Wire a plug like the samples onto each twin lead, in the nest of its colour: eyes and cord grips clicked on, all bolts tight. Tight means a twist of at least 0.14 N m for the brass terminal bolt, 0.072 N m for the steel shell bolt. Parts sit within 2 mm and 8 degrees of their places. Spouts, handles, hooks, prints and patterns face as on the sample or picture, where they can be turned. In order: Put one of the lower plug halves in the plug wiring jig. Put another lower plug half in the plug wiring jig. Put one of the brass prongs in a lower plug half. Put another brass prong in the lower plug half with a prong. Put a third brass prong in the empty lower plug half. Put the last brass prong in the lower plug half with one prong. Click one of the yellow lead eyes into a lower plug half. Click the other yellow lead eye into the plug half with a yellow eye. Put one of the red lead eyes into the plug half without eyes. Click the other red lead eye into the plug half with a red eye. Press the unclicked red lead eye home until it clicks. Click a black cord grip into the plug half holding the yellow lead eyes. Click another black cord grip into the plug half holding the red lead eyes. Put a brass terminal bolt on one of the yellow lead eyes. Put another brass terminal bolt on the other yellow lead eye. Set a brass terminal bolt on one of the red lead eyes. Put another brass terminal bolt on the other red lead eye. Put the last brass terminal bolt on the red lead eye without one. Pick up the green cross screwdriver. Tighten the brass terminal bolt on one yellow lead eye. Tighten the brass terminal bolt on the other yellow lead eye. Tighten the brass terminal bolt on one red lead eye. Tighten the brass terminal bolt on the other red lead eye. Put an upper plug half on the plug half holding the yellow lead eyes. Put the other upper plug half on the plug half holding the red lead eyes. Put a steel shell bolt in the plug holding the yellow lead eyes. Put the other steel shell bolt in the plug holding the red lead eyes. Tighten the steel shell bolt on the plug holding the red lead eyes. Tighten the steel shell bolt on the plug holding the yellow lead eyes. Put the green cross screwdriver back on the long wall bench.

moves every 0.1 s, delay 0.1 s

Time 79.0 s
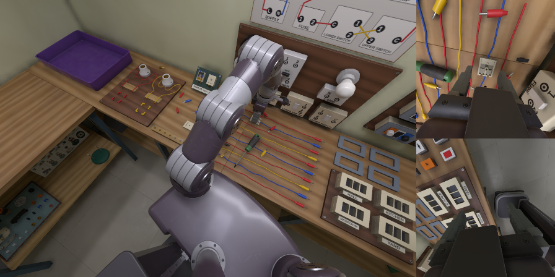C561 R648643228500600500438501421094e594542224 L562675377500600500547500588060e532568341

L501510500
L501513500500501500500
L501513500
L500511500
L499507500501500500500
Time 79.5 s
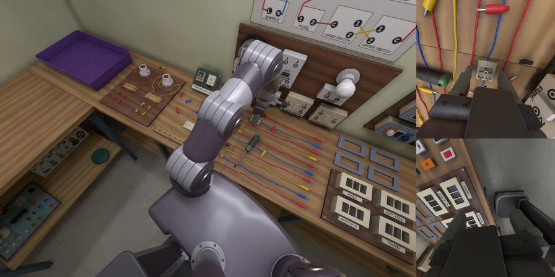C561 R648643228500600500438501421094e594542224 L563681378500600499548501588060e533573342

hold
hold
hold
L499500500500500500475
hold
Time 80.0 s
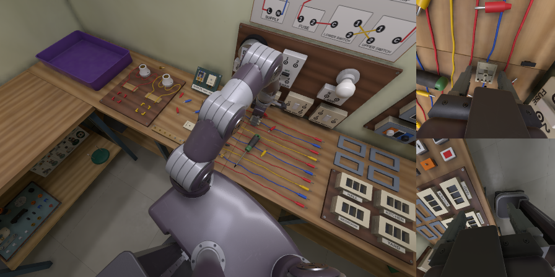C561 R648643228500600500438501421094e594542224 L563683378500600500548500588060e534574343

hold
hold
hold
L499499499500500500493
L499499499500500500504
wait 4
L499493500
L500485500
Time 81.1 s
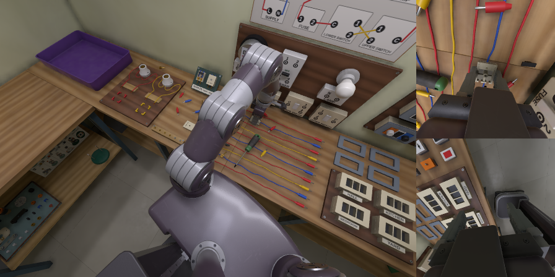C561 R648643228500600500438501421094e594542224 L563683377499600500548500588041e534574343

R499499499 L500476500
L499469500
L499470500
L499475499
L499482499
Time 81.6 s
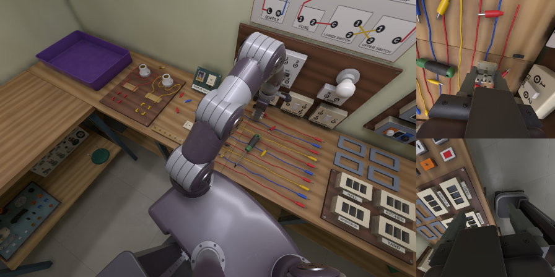C561 R648643228500600500438501421094e594542224 L563669378500600500548500588041e531566339

L499489500
L499495500
hold
hold
hold
B499503502
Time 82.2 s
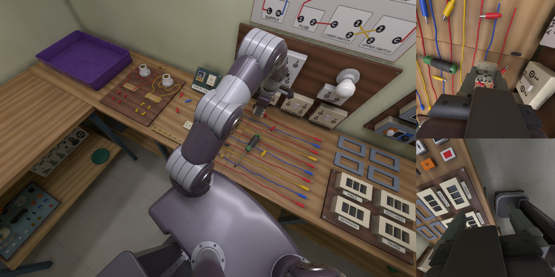C561 R648643228500600500438501421094e594542224 L563665378499600500548500588041e530563338

B496512508
B492523516
B488535524
B484545532
B481552537
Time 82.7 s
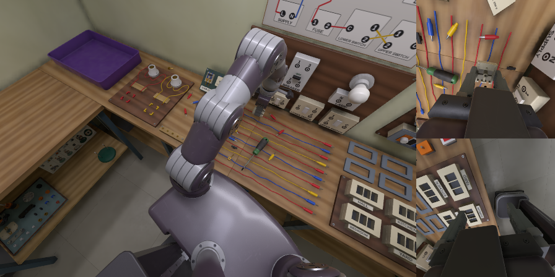C561 R647643229500600501438501421094e592541225 L562665378499600500548500588041e528563339

L498499500500500499500 B479556539
B478558540
B479556539
B481551537
B483545532
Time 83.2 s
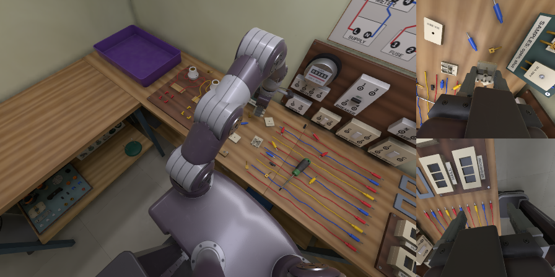C561 R648643228500600500438500421094e595542223 L563665377500600500548500588041e530563337

L501499499 B487535525
B491525518
B496513509
hold
hold
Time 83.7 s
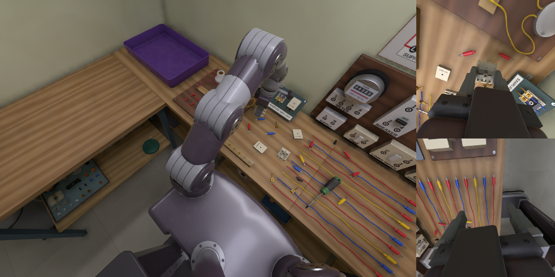C561 R649643228501600500438501421094e596542223 L564665377500600500548500588041e532563337

hold
hold
hold
hold
hold
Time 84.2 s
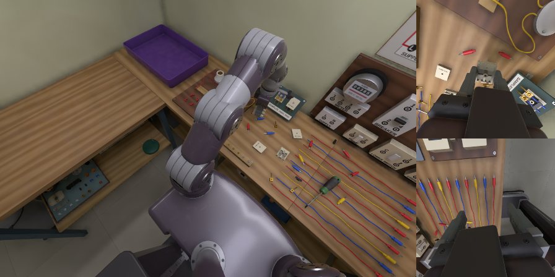C561 R648643228500600500438501421094e594542224 L563665378500600500548500588041e530563338

hold
hold
L499498500
L499493500
L497489500500502500500
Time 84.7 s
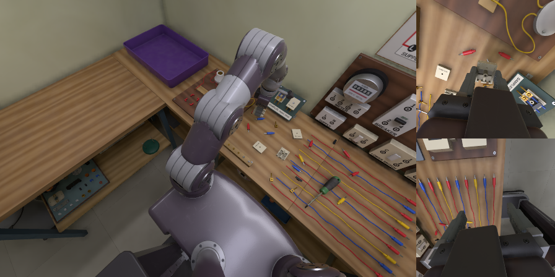C561 R648643228500600500438501421094e594542224 L563665378500600500548500588041e530563338

L487493500500511500500
L476499500500522500500
L467501501500530500500
L462502501500534500500
L461502501500535500500
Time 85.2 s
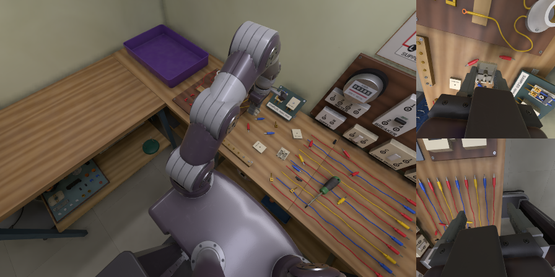C561 R648643228500600500438501421094e594542224 L554663378500600501572499570041e524558337

L461502502500536501500
L462502502500536501500
L462502501500536501500
L461502501500536501500
L461502502500536501500
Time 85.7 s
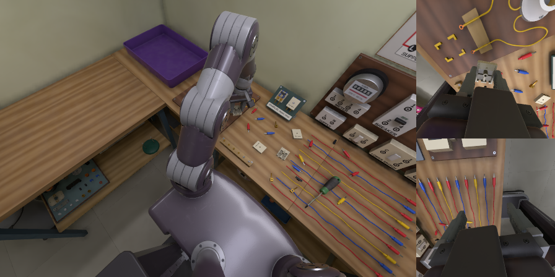C561 R648643228500600500438501421094e594542224 L533665379500600501600500508041e514555339

L462503501500536501500
L464504501500535501500
L467506501500532501500
L471510501500527500500
L479514501500519500500
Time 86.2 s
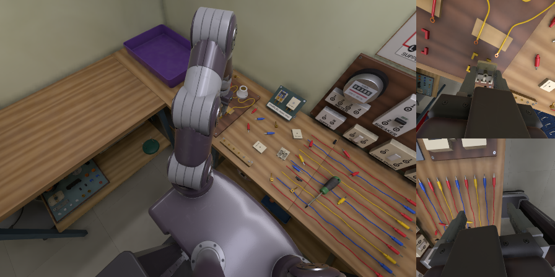C561 R648643228500600500438501421094e595542224 L514667380500600501584500445041e503554341

L487517500501511501500
L494514500501505501500
L498509499500502500500
L500503499
hold
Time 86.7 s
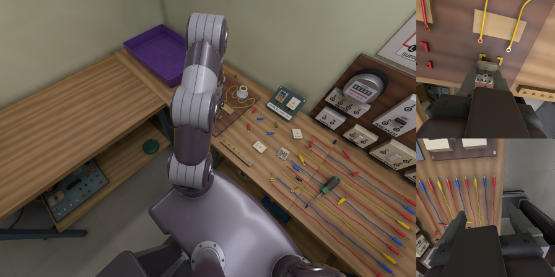C561 R648643228500600500438501421094e595542224 L507675381500600501571501429041e500558346

hold
hold
hold
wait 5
L503501498499500500500
L506503496498501500500
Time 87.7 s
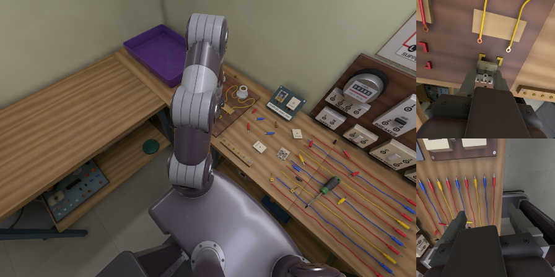C561 R648643228500600500438501421094e595542224 L508675381500600501571501429041e500558346

L504503497496501501500
L501502499495500501500
L500502500496500501500
L499502499
L498501500
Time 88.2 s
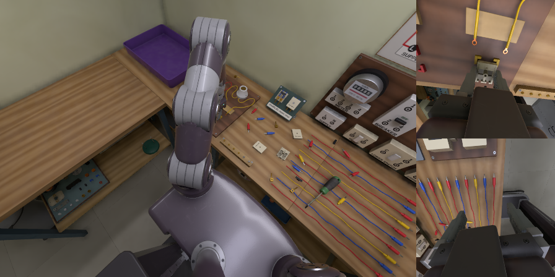C561 R648643228500600500438501421094e595542224 L509677380498600494570497429041e502561348

L498500500
L499501500501500502500
L499502500503500504500
L501501500
L502500501501500500500
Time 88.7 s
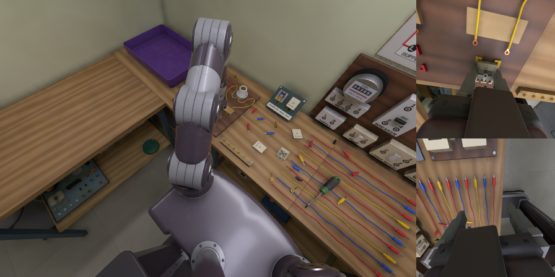C561 R648643229500600500438501421094e594542224 L509678380494600497570502429041e503562348

L500500500502500498500
L499500499503500497500
hold
L499499500501500499500
hold
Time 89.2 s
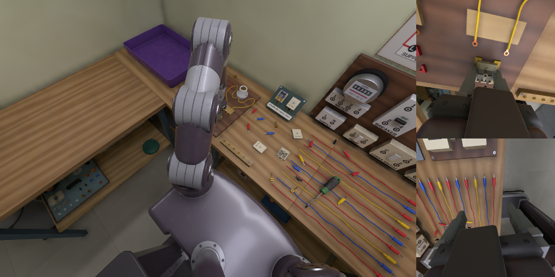C561 R648643228500600500438501421094e595542224 L509679380497600499570502429041e503561348

L500500499501500499500
hold
L499501499502500498500
hold
L499501498
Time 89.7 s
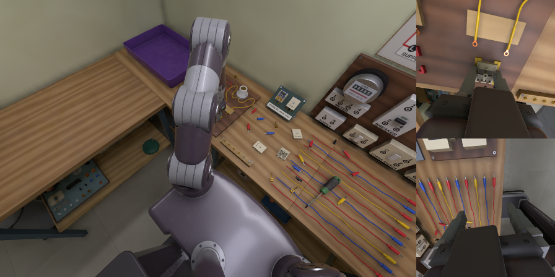C561 R648643228500600500438501421094e595542224 L509679380500600502570502429041e502561347

L499501499
L499501499
hold
hold
L499500499500500500513
L499499499
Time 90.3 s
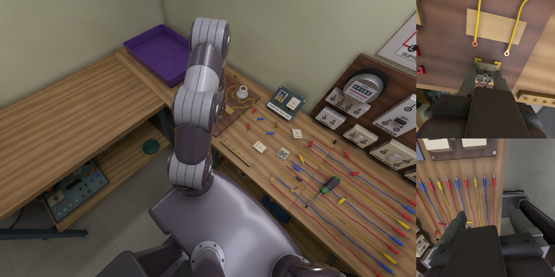C561 R648643228500600500438501421094e595542224 L509680380500600502570502429041e502561348

hold
hold
hold
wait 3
L500494499
L501488498
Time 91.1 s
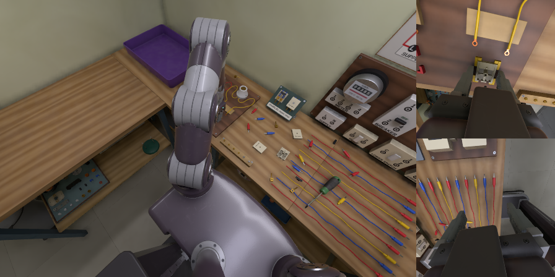C561 R648643228500600500438501421094e595542224 L509679380500600502570502429054e502561347

L510483494
L520482487500499499506
L533486478
L543492473500498500500
L546497470
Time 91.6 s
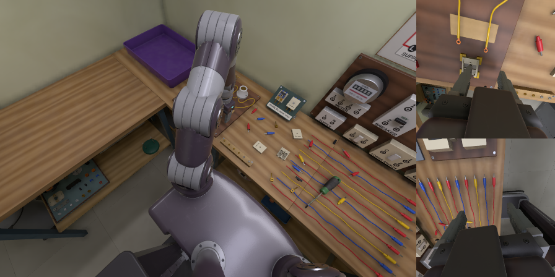C561 R648643228500600500438501421094e595542224 L521672373500600502571502430060e507555341

L547499469499498499500
L547500469
L548500469499498499500
L548499469
L548499469499499499500
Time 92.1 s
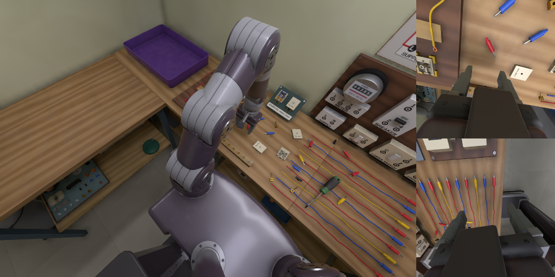C561 R648643228500600500438501421094e594542224 L547672356500600502574502432060e523554331

L548500469499498499500
L548500469
L546500471499498498500
L543500473
L538501475499499499500
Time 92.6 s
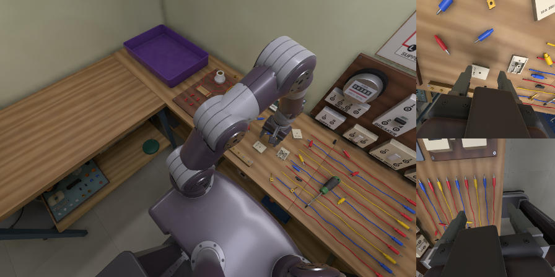C561 R648643228500600500438501421094e594542224 L572672340500600501576501435060e537557320

L532503479500499499500
L524506484500499499500
L516508489
L508508495
L502507499
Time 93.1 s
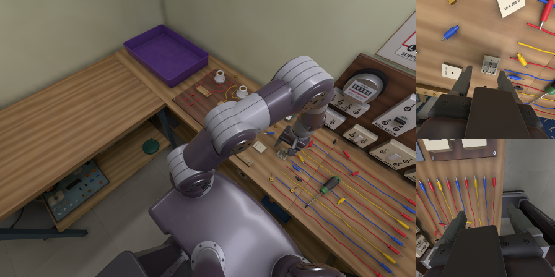C561 R648643229500600500438501421094e594542224 L587675331500600501577501436060e546563314

L499504500
hold
hold
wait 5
L501504499
L503509498
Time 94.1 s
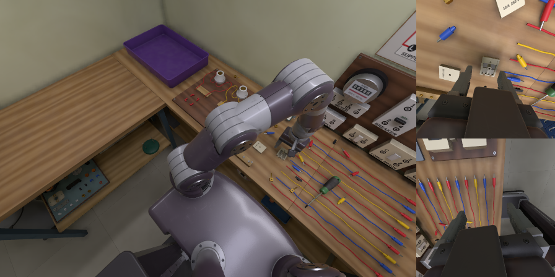C561 R648643228500600500438501421094e594542224 L587676331501600501577500436060e547564314

L504512498500501500500
L503512498
L501509499
L500507500
hold
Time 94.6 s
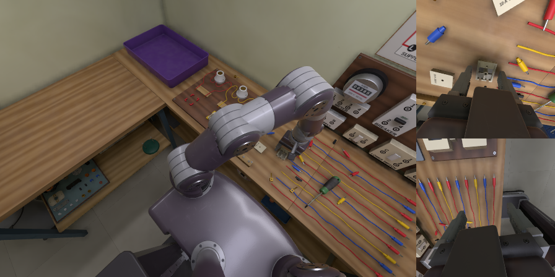C561 R648643228500600500438501421094e594542224 L589682330500600501576500435060e551569314

hold
L498499500500500499475
hold
hold
hold
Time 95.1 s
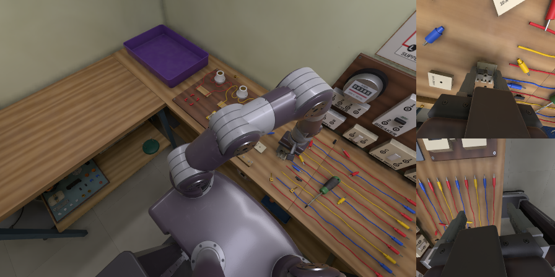C561 R648643228500600501438501421094e594542224 L589683330501600501576500435041e551570314

hold
L499499499500500500493
L499499499500500500504
L499499500
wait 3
L499493500
L497486501
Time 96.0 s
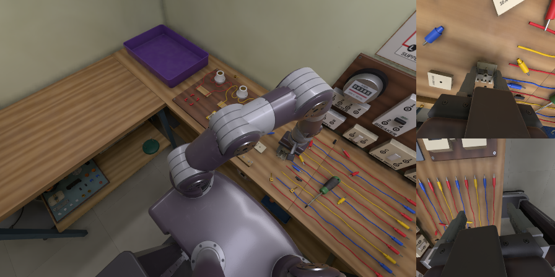C561 R648643228500600500438501421094e594542224 L589683330501600501576500435041e551570314

L491478506
L482474513
L468479522499501500500
L457488530
L452494535500501501500
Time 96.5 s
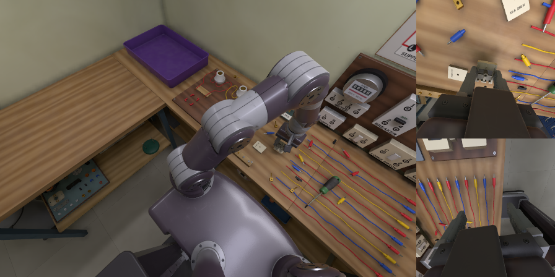C561 R648643229500600501438501421094e594542224 L581673336502600500576499435041e543561317

L451498536501501501500
L451500535
L451499534501501501500
L450499535
L450500535501501501500
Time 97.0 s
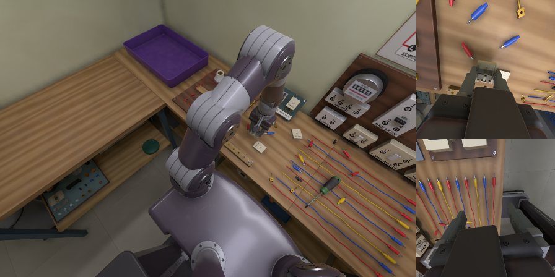C561 R648643228500600501438501421094e594542224 L555671355502600500575499433041e528556328

Re500501500 L451500535501501500500e474499524
L451500535501501500500
L451500535501501501500
L450500535
L450500535500501501500
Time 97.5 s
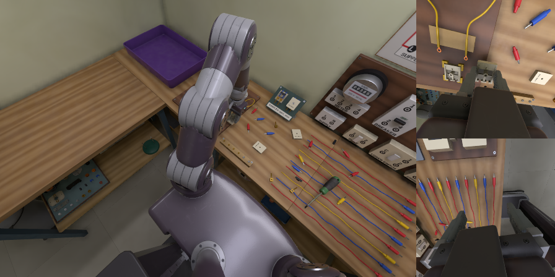C561 R648644228500600501438501421094e594542224 L529672374502600501573499432041e512556340

L451499536
L451500535501501501500
L451500535501502501500
L452500535
L454500533
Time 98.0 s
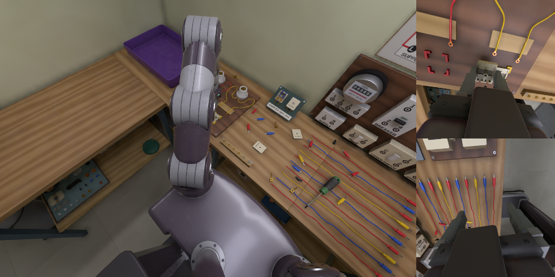C561 R648643228500600501438501421094e594542224 L502672394502600500571499430041e496562350

L459500529
L465502524501501500500
L472504519
L480506514
L490507508
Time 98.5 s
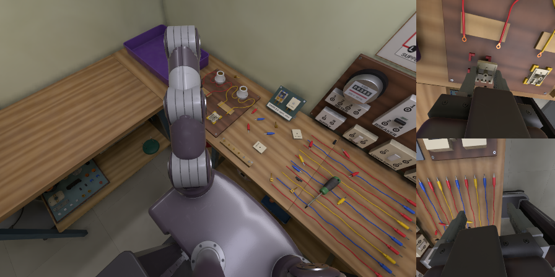C561 R649643228500600500438501421094e595542224 L482673408502600500571499429041e484570356

L497507502
hold
L500500499
hold
hold
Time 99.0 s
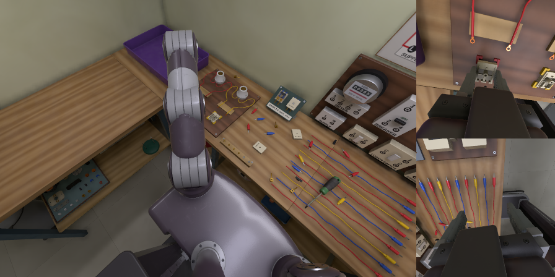C561 R649643228500600500438501421094e595542224 L479676410501600501571500429041e483574358

hold
hold
L501499498
hold
L500498499
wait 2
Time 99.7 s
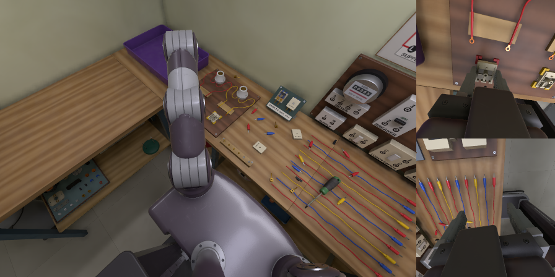C561 R648643228500600500438501421094e595542224 L479676410501600501571500429041e483573358

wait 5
L500500499502501500500
L500501499504501500500
L500501499506500499500
L499501499506500498500
L499502499504500499500
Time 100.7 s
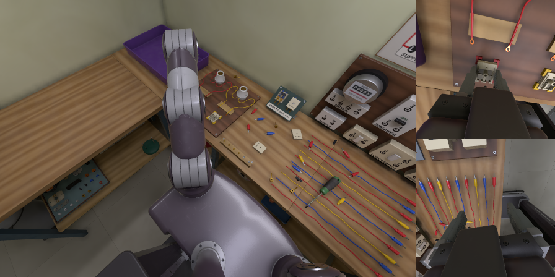C561 R648643228500600500438501421094e595542224 L480677410502600506570503429041e483572357

L500501499502500500500
L501500498501500500500
L501500497500500499500
L500501498498500497500
L499502498497500496500
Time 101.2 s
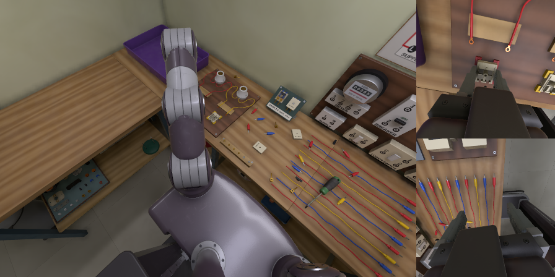C561 R649643228500600500438500421094e595542224 L480678410503599510570505429041e482571356

L499501498498500498500
L498500498499500500500
L499500498498500502500
L499500499497500503500
hold
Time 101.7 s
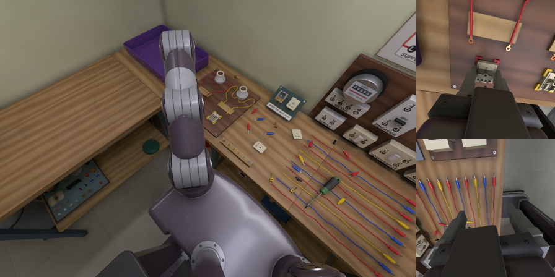C561 R649643228500600500438501421094e595542224 L479678410506600506570500429041e481573357

L500501499
L499501499500500501500
hold
L499502499499500502500
L500503499498500502500
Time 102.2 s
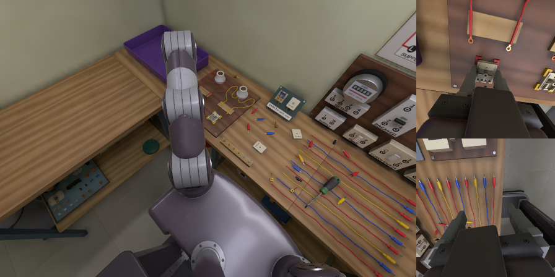C561 R649643229500600500438501421094e595542224 L479678410504600504570500429041e482574358

L500504499498500502500
L500505499
L500506499
hold
hold
